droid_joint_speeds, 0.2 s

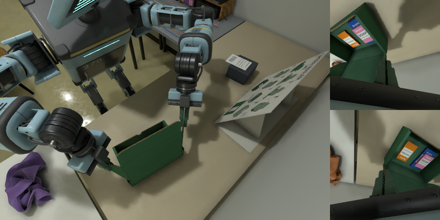R joints 150 42 -109 91 102 -74 15, 615 -234 171, 25 10 -96, -53 85 -4, 2. L joints 132 29 -88 89 85 -63 15, 649 53 161, 40 -39 -83, 73 68 4, 2. Torso joints 281. Base. Camera 862 -187 714, -45 34 -83, 63 77 -3

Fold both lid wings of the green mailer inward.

[0.12, -0.22, -0.28, 0.12, -0.42, 0.30, 1.51, 1.00, 0.08, -0.23, -0.28, 0.25, -1.07, 0.05, 1.86, 1.00, -0.001, 0.000, 0.000, 0.00]
